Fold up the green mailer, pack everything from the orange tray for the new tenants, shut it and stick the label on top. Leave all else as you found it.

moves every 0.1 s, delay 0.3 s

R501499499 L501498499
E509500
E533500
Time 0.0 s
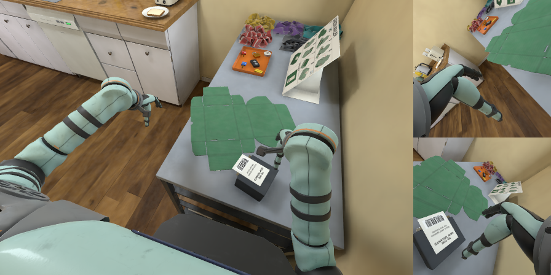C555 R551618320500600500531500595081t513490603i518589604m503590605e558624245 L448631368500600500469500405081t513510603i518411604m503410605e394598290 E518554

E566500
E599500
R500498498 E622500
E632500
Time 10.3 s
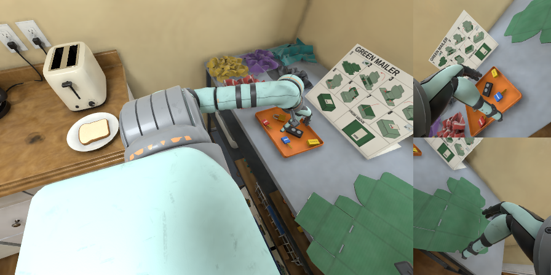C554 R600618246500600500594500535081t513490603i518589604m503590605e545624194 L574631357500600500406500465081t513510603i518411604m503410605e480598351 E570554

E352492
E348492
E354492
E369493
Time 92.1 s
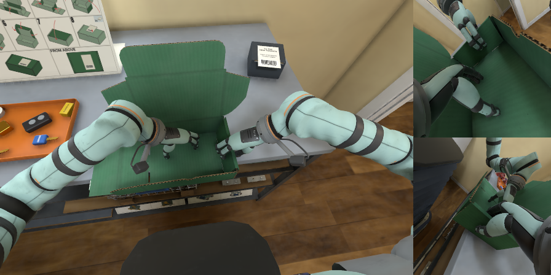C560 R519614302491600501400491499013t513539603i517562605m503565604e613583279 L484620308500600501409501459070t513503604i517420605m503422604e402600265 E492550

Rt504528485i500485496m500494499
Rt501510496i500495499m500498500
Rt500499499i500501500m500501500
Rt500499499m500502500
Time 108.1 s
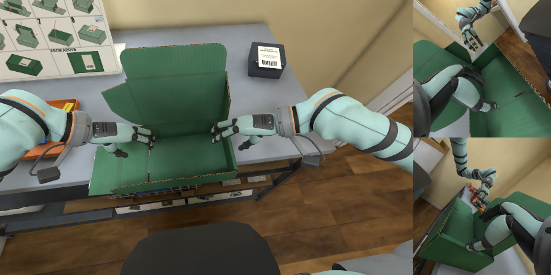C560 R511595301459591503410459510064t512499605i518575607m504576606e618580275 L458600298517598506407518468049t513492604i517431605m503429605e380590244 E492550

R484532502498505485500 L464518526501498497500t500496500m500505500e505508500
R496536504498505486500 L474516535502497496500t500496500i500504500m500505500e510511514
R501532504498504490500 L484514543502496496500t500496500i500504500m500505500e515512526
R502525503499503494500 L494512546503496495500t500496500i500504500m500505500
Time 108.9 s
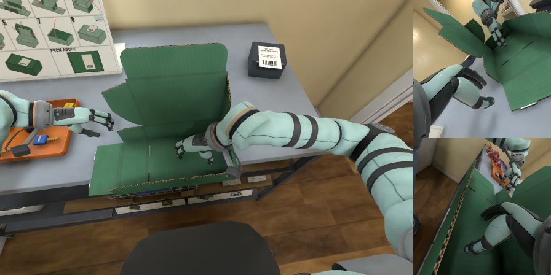C560 R494619301500600499403500524071t512497604i518581605m503580605e590588296 L430612321531594512413533464029t513482604i517442605m503440605e384597240 E492550

Rt501501501 L530501504502499497500t500496500i500504500m500505500
Ri501500500m501501502 Lt500496500i500504500m500505500
Rt502501501 Lt500496500i500504500m500505500
Rm501502502 Lt500495500i500504500m500505500
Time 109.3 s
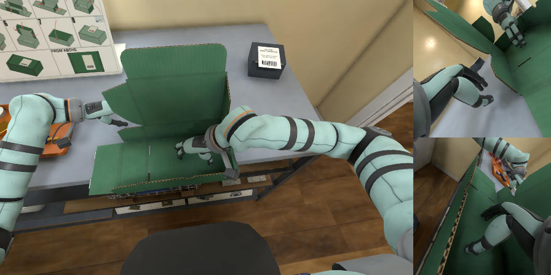C560 R494620302499600501403499524071t512497604i517581605m503580604e589589296 L446616331545587519420549466019t513478604i518446605m503446605e396606248 E492550

Lt500495500i500504500m500505500
Lt500495500i500505500m500505500
Rt502502500 L501498501t500495500i500505500m500505500
Rm501503502 L502499502t500495500i500505500
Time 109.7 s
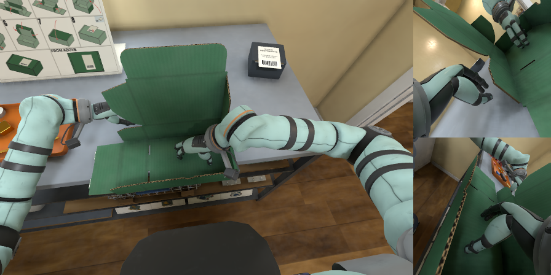C560 R494620302500600501403499524070t512497605i518580605m503580604e589589296 L449616331545587520420549466010t513474604i518451605m503452605e397607248 E492550

Lt500495500
Rt502502500m501503503 Lt500495500
Lt501490496i499508497m500503498
Rt502502500 Lt503476488i498517492m501508495
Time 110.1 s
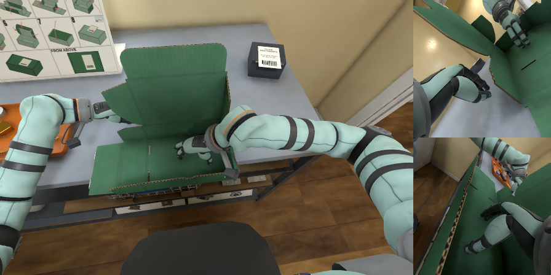C560 R494620302500600501403499524070t512497605i518581605m503580604e589589296 L449616332545587520420550466000t513468605i518456606m503458605e397607249 E492550

Lt504469481i497523487m501511493
Rm501503502 L499499498t506467478i497525485m501511493
L495498488t504476486i498519490m500508496
L492498478499500501500t503485491i499512494m500505497
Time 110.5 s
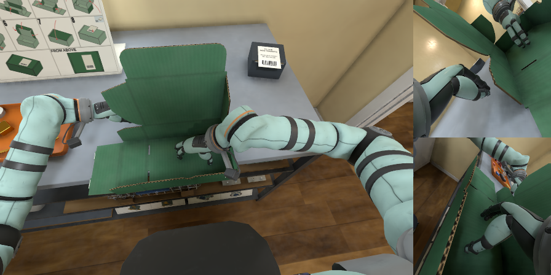C560 R494620302499600501403499524070t512498604i518581605m504580605e589589296 L449616332545587520420549466000t513463604i518458605m504460604e397607249 E492550

Rt502502501 L491498474499500502500t502493496i500505498m499502500
Rm500504502 L492498474499500502500t501500499i502500500m499499501
L496499474498501503500t501503500i503499501m499498502e492499480
L501499474497501505500t501494497i500505498m500501499e493498483
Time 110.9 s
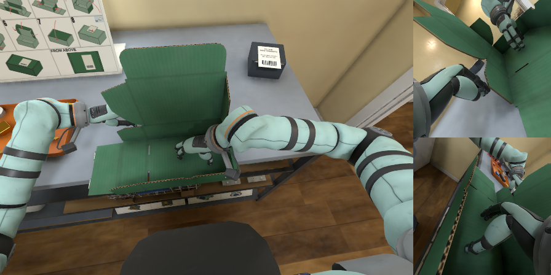C560 R494620302499600501403498524070t513498604i518581605m504580605e589589296 L447615326545587520420549465000t511460602i517461604m504460604e395607244 E492550

L506498475498500505500t503479488i497516492m501507496
L511498477498500505500t506467477i495525484m502512492
Rt503502500 L516498480
R501509499 L520498483t507471480i498521486
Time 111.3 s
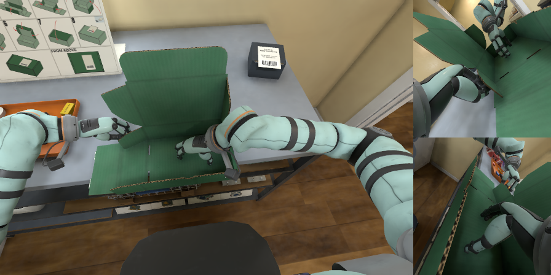C560 R494620302499600501403498524070t512498605i518581605m503580605e589589296 L445615315540590517417543465000t512462602i520459605m502460605e390606234 E492550

Rm501505501 L524499488t507474481
L526499494500500498500t505477484i499516490m501511493
L526499500t503483490i500511493m500508495
Rt503502501 L526499505501501498500t502490495i501507496m500506497e517512512
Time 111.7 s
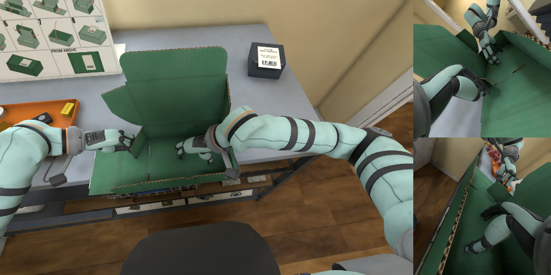C560 R494620302499600501403498524070t512498604i518581605m503580605e590589296 L452615306535592516415539464000t511455599i517466602m503460604e390606229 E492550

L524499510501501497500t500497500i502501499m499503499
L521499515501500498500t498503502i503495502m497499501
L517500520501500499500t499507503i504493503m499499501
Rm500505502 L512500521501500499500i502496502
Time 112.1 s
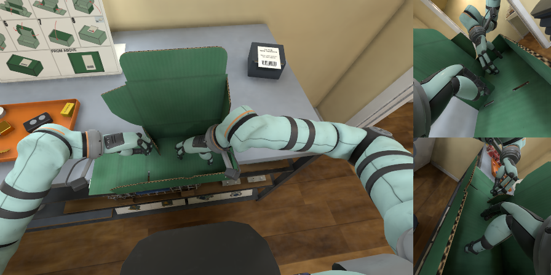C560 R494620302499600501403499524070t513498604i518581605m504581605e589589296 L463615305537591516416541464000t513456600i516467601m506461604e395611233 E492550

L506499512
L500499501t498507502
L492499489i501498501
L485498479499500501500
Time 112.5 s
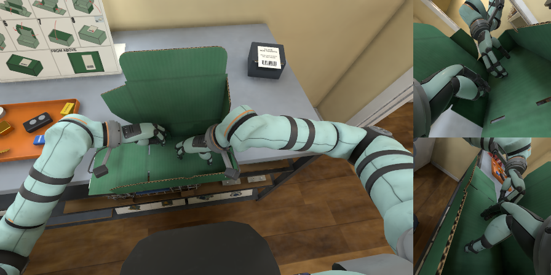C560 R494620302499600501403499524070t513498605i518581605m504581605e589589296 L471615313540590517417543465000t512456601i520462603m502460605e401612241 E492550

L480498479499500502500t497506502m500499500e486496478
Rt503501500 L476499483499500502500i501498501
L473500490498500502500
L470499492
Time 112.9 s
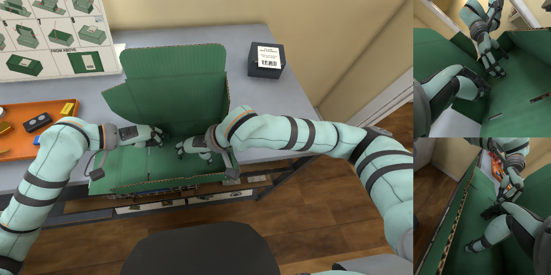C560 R494620302499600501403499524070t513499605i518581605m504581605e589589296 L469615311540590518417543465000t512457600i520462604m502460606e398612237 E492550

L467499485i501498501
Rt503501500m500505501 L466498475501502499500t497506502m501499500e486490466
L467496468502507494500e491492461
Rt503501500 L469495465502510490500e493491462
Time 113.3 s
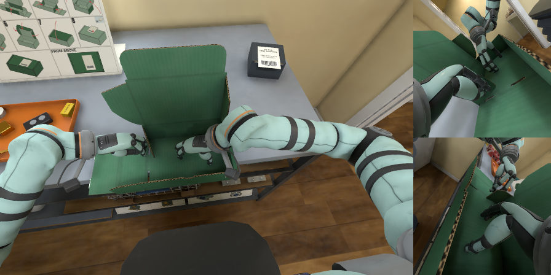C560 R494620302499600501403499524070t513498605i518581605m504581605e589589296 L457615304537592516416540464000t511457600i521461604m502460605e391608229 E492550

L470495465503512488500e495490465
L473496464503512488500e498491468
L487501461502509490500e503494467
Rt503501501 L503507460501506493500e509498465
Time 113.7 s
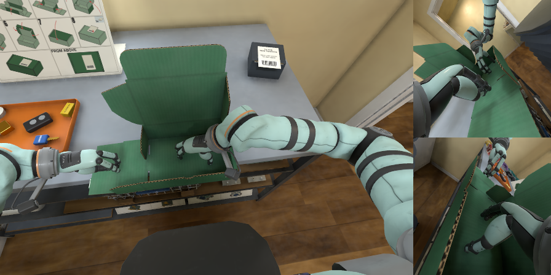C560 R494620302499600501403499524070t513498604i518581605m503581605e589589296 L442613291546588515417548472000t512457601i521460605m503459605e386604212 E492550

Rm500505501 L519509465e516503469
L531509474500502499500t496506502i501499501
L539505491
L540501505
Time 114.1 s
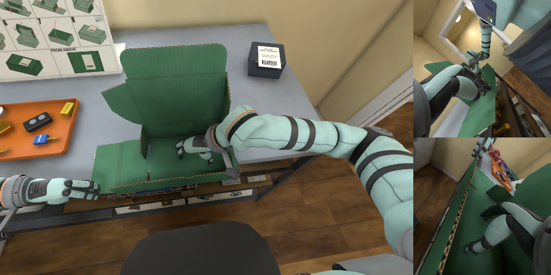C560 R494620302499600501403499524070t513498604i518581605m503581605e590589296 L437613274560579512422561485000t512457601i521460605m503459605e388601196 E492550

L524499507
hold
Rt503500500
L500499500
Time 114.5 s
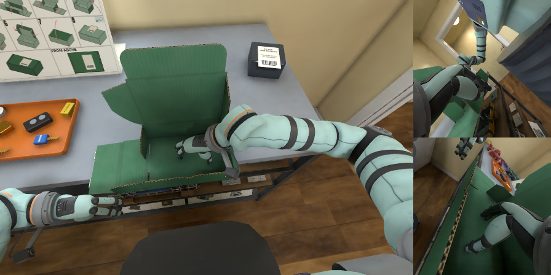C560 R494620302499600501403499524070t512498605i518581605m503581605e589589297 L453616269561579511422562486000t512458601i521460605m503459605e396606193 E492550

L499499502500500501500
Rm500505502 L493498510499500504500
L489496519498500508500
L491496524498500509500e485497530
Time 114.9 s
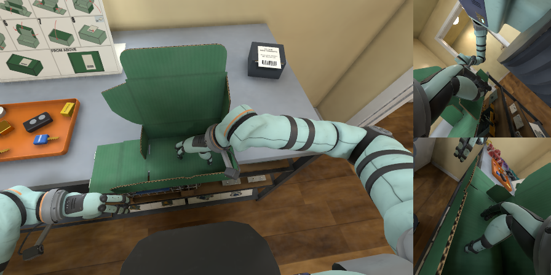C560 R494620302499600501403499524070t513498605i518581605m503581605e589589297 L454616269560579511422561486000t512458601i521460605m503459605e396607194 E492550

L495496526499499509500
L501496526499500509500t496506501i501499500
L506496525499501508500
L511496524499502506500m499499501
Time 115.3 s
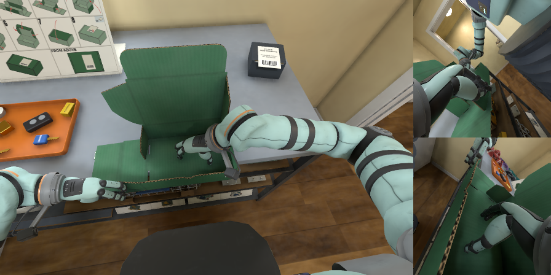C560 R494620302499600501403499524070t513498605i518581605m503580605e589589297 L450615278551585509416552485000t512458601i521460605m503459605e391606203 E492550

L516497521499503505500
Rm500506502 L521498517500505504500i502497501
L524498512500506503500
L525498507500506503500e511505527
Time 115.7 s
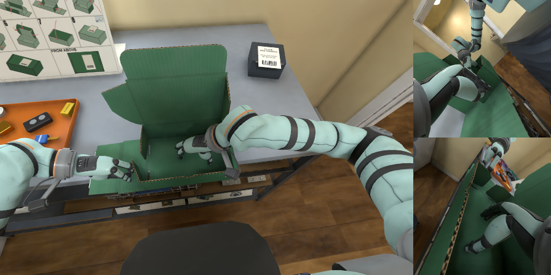C560 R494620302499600501403499524070t513498605i518581605m503580605e589589297 L454614289542591506410542487000t512459600i521462604m503460605e387604220 E492550

Rm500506501 L526498502500506503500
L526499496500506502500
L524500490500505502500
Rm500506501 L521500485501504501500i501498501
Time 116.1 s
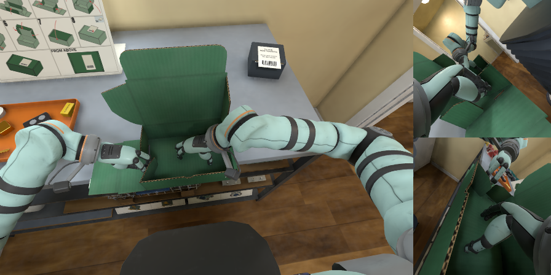C560 R494620302499600501403498524070t513498605i518581605m503580605e589589296 L464614293537593502407537495000t512459600i522461605m502460605e389605234 E492550

L517500483500503501500
Rt503500500 L509499489
L501499498
L492499508500499499500t496504501
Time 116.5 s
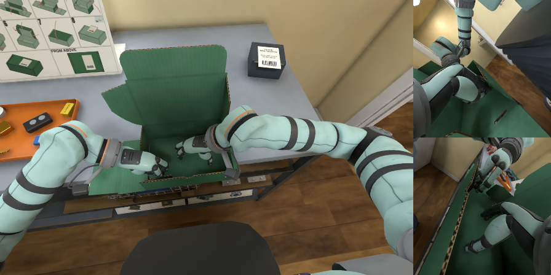C560 R494620302499600501403499524070t513498605i518581605m504581605e589589296 L474615288534594500406534502000t512459600i522461604m502460605e393607240 E492550

L483498515500497498500m500499500
Rm498506501 L477498515500495498500e494498492
L475499510500494498500
L474499504500494497500
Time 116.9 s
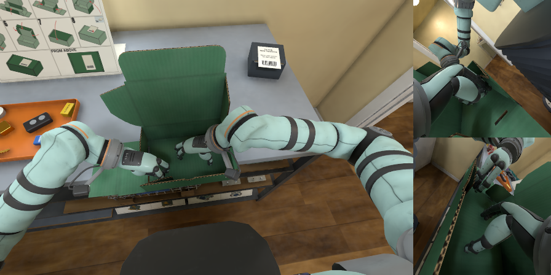C560 R494620302499600501403499524070t513498604i518581605m505581605e589589296 L473615289535594500406535501000t511459600i522460605m502460605e393607240 E492550

L472499499501494497500
Rm497506502 L472500496501495498500
L472500495500496499500i499500500
L473500496
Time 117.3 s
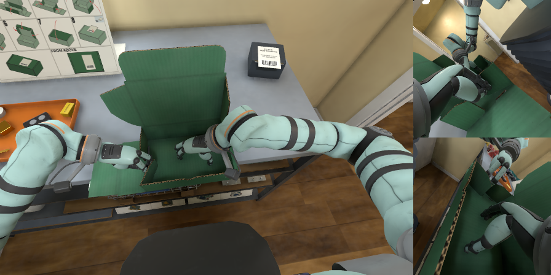C560 R494620302499600501403499523070t513498604i518581605m504581605e589589296 L462614293539592503408539493000t512459600i523459605m503460605e389605235 E492550

L476500496e493493488
L485499498e497497494
Li500501500
Rt504501500m498507501
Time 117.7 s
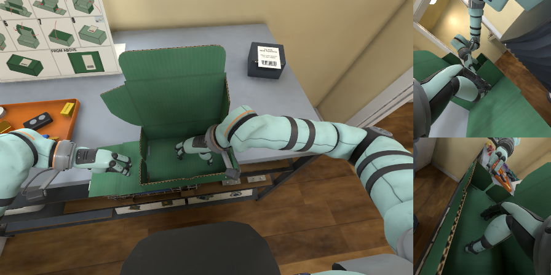C560 R494620302499600501403498523070t512498604i518581605m504581605e589589297 L449614291540592506409540489000t512459600i522459605m503460605e385602225 E492550

Li499501500
L499499496t496505502
L492496479t495512503i500494501m500492502
Rm497507501 L485494464500499499500t495524503i501482502m499482502
L485500465502495495500t495531502i502475501m499473502
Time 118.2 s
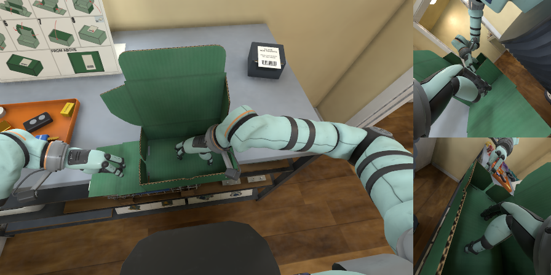C560 R494620302498600501403498523070t513498604i518581605m504580605e589589296 L447614290540592505409540489000t511459600i522460605m503460605e384601223 E492550

Rt504501501 L487508474504490492500t499524501i500478500m501479500
L490512483505488490500t502513500i498486499m501487499
L493513489505488490500
L494513492505488490500t502501500i497497499
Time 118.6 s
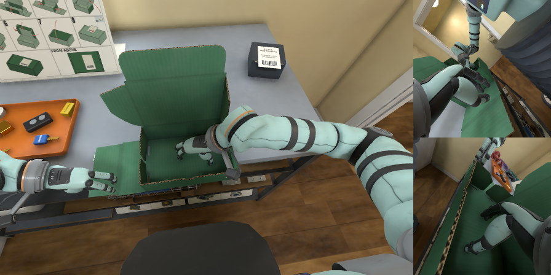C560 R494620302498600501403498523071t513498604i518581605m503581605e590589296 L442613278542590509411543486020t507478603i522446607m502445607e383599207 E492550

Rt504501500 L494514492505488490500t502500500e538513469
L494514491505487490500t502500501
L494513491505487491500i499500500m501500500
L494514491504488491500
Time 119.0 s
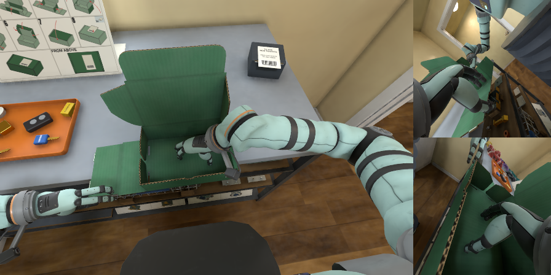C560 R494620302499600501403499523070t513498605i518581605m503581605e589589297 L439619273553581525423558475046t509490604i520432606m503432606e397604188 E492550

L494514492505488490500t501499500
Rm498507501 L494513492505488490500
L495514492505488490500t502499500i499500500m500500499
L495516493505488490500
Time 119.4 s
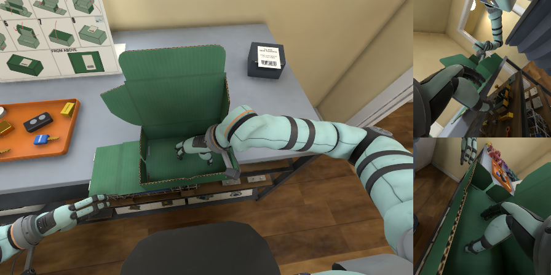C560 R494620302499600501403499523070t513498604i518581605m503581605e589589297 L436625269558570542438571466046t511490604i519432605m503432606e414608177 E492550

Rt503501501 L495521495504488491500
L495531502503491493500
L495535509502495496500
L496522516
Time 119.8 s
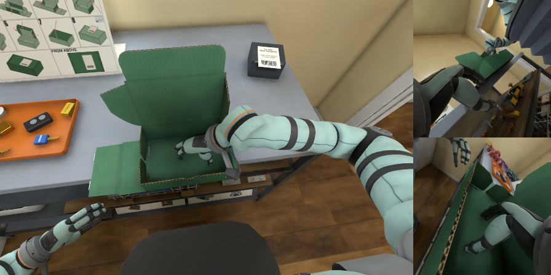C560 R494620302499600501403499523070t513498604i518581605m503581605e589589297 L434631266558556558457583463045t512489604i518432605m504432605e428610172 E492550

L497506520
Rt501502500i500497500m500501500 L496500521
Rt500507501i500494501m500498500 L496496519
Rt500512501i499492501m500495500 L494486511
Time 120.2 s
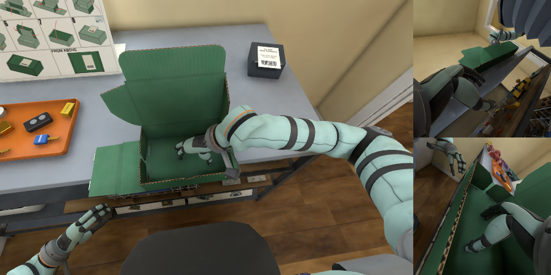C560 R494620302499600501403499523070t513498605i518581605m503581605e589589297 L432643269557549566467587463045t513489604i517432605m504432605e433615179 E492550

Rt500511501i499494501m500496501 L493476502500500500500
Rt500509501i499496501m500497501 L495471499500501499500
Rt500507501i500497501m500498501 L497470501500503500500
L499471503500505500500
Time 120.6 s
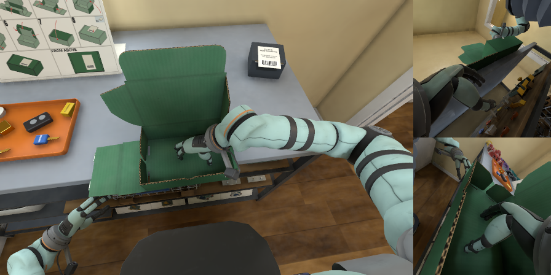C560 R494620302499600500403499523069t513498605i518578606m504580605e589589297 L430641277557550565467587463045t513489604i517432605m504432605e430617183 E492550

Ri500497500 L502471503500506500500
Rt500510501i500496500m500497501 L505471504500508500500
Rt500511501i500495500m500496501 L507472506500510500500m500499501
L510473507500511501500
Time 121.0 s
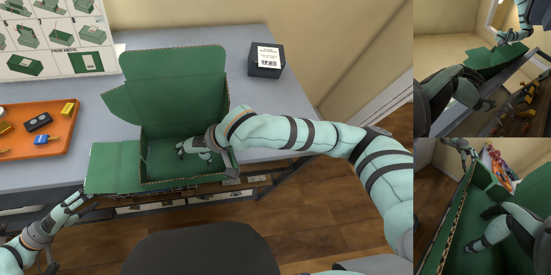C560 R494620302499600500403499524069t512498605i518578606m503580605e589589297 L428628277560551562465586464045t513489604i517432605m504432605e424614180 E492550

Rt500510501i500496501m500497501 L512475508499512501500
Rt500508501 L514476510498513502500
Rt500507500i500498500 L516477512499513502500
Rm500498501 L518480513499514502500
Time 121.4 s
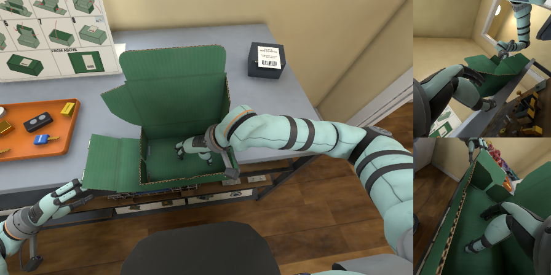C560 R494620302499600500403499524069t512498605i518578606m504580605e589589297 L432616279567552553459586469045t513489604i517432605m504432606e415612183 E492550

Rt500508501i500497500 L519482514498513503500
L520483515498511505500m499498499
Rt500506501i499499501 L523485514498509506500
Rt500505500i499500500m500499500 L525487513498506506500
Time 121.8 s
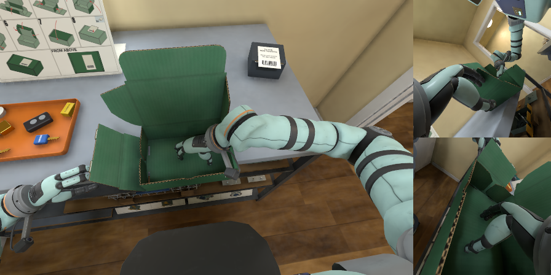C560 R494620302499600500403499524069t512498604i518578606m504580605e589589297 L439607283575555537451584476045t513489604i517432605m504432606e402611193 E492550

Rt500504500 L525489512498503507500e493500526
L526492511497501509500m501501500e495500525
Rt500503501i500501500m500499501 L525495509497500510500e492496524
L522498506496500513500i501498500e487491524
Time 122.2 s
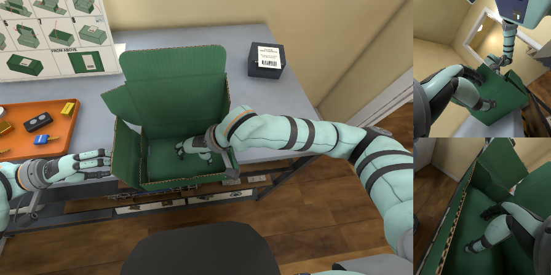C560 R494620302499600500403499524069t513498605i518578606m504580605e589589297 L448601288574562524441578481045t513489604i517433605m503431605e394610207 E492550

Rt500502501m500500501 L518501503495500516500
Rt500502500 L513505502495500517500
L508507501495500517500
L501508500496499516500i500497500
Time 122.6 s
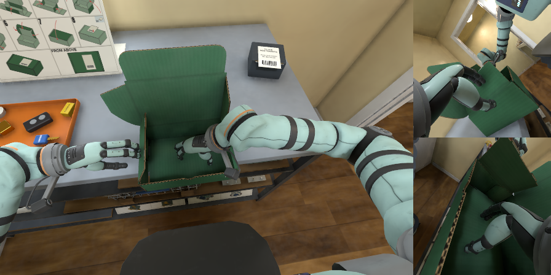C560 R494620302499600500403499524069t513498605i518578606m504580604e589589297 L459599292563575519428566478044t513489604i518434605m504432605e390608218 E492550

L496509500497500513500
L494510500497500509500
L495512499497500507500i500502500
L500513500498500505500i500502500m499503500
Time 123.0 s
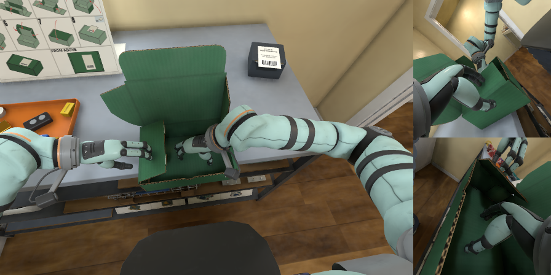C560 R494620302499600500403499524069t513498604i518578606m504580604e589589297 L461603292542590513414544473047t513489604i518429605m504432605e383600228 E492550

Ri499501500 L504514501499500503500m499504500
L505517501500500501500m500504501e510513497
L505517501500500499500i499502500m500505501e512515493
L503510501m500505501
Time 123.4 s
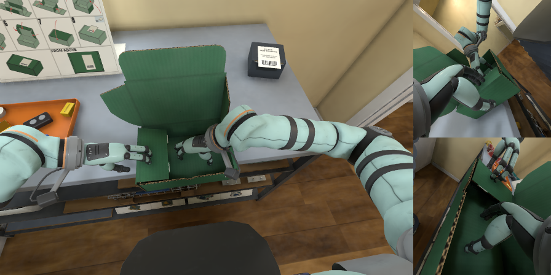C560 R494620302499600500403499524069t513498604i518578606m504581604e589589297 L460607292532594510410534472047t513489604i518430605m503429604e381597230 E492550

Lm500505501
hold
Li500501501
Li500502500m500505499
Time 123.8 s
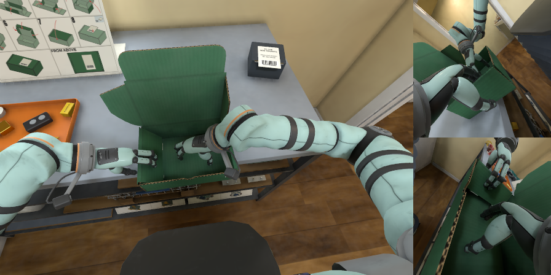C560 R494620302499600500403499524069t513498604i518579606m504581604e589589297 L461613292533594510410534472046t513489604i518431605m503430605e385602228 E492550

L500501500500500501500t500495500i500505500m500502499
L500502501499500503500i501500500
L500503501498500505500
L501503501498500505500t500496500i500499500m500501500
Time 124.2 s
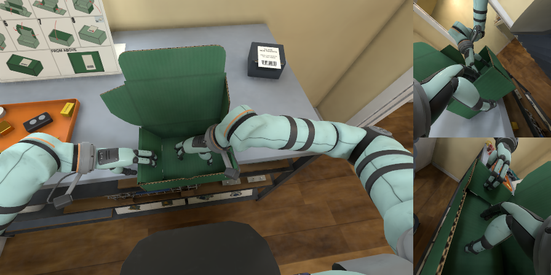C560 R494620302499600500403499524069t513498604i518579606m504581604e589589297 L461613293532594510410534472045t513489604i517432606m503431606e385602229 E492550

L501502501498500505500t500496500m500501500
L501502501498500505500m500501500
L501502502499500505500t500497500m500501500
L501502501499500505500t500497500m500501500
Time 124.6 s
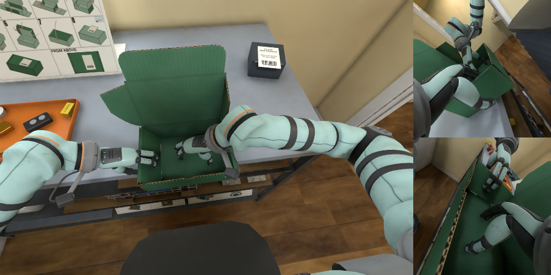C560 R494620302499600500403499524069t513498604i518579606m504581604e589589297 L462615293527596509408528472041t513485604i518432606m503431605e384601232 E492550

L501502501498500505500t499497500
L501502501498500506500t499497500m500501500
L501502501498500506500t500497500
L501502501498500505500t500497500
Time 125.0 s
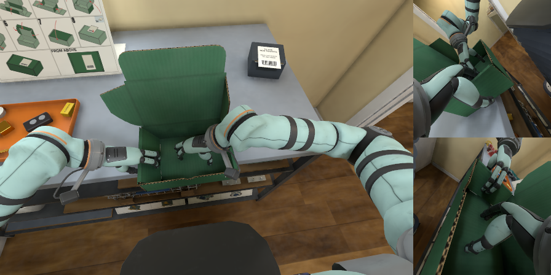C560 R494620302499600500403499524069t513498604i518579606m504581604e589589297 L462616293519598507406520471038t513481604i518432605m503430605e383599236 E492550

L500502501499500503500t500497500
Lt500497500
L499499500t500497500
L499497500
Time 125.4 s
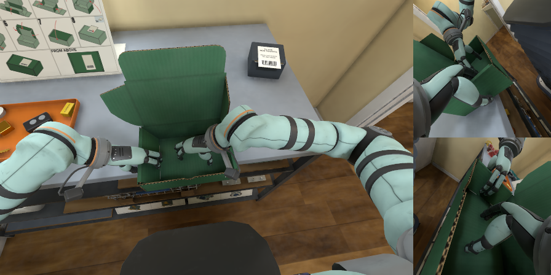C560 R494620302499600500403499524069t513498604i518579606m504581604e589589297 L462617293511599504405512471034t513478604i517432605m503430605e383597241 E492550

L499496500t500498500m500501500
L499495500t500497500m500501500
L499496500
Lt500499500i500501500m500501500
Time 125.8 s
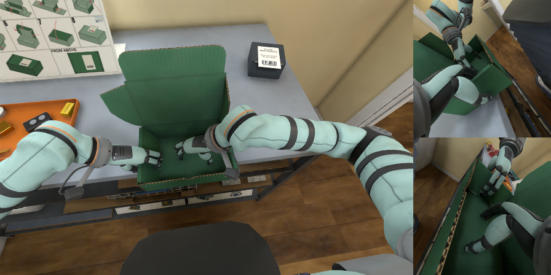C560 R494620302499600500403499524069t513498604i518579606m504581604e589589297 L462617294510599504405511471032t513474604i517431605m503430606e383596241 E492550

Lt501486495i500512499m500507499
Lt503471486i500522496m500513497
Lt505463477i499529492m501517496
Li499523493m501511497
